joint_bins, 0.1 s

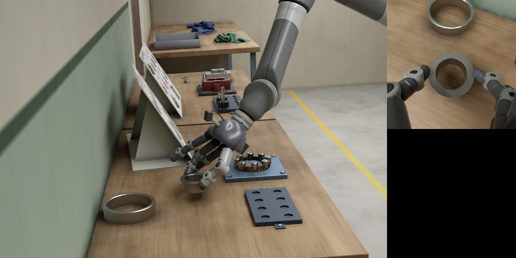R joints -15 54 24 97 36 -23 50, 705 417 61, 61 40 -68, 55 -83 0, 73, tips 0 -49 176, 30 109 168, 0 47 178, -30 106 172. Torso joints 819. Base. Camera 433 1893 612, 18 -95 -27, -98 -17 -6

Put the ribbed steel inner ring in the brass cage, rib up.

139 122 135 142 120 123 133 97 128 128 128 128 126 129 128 128 128 128 127 129 128 128 128 128
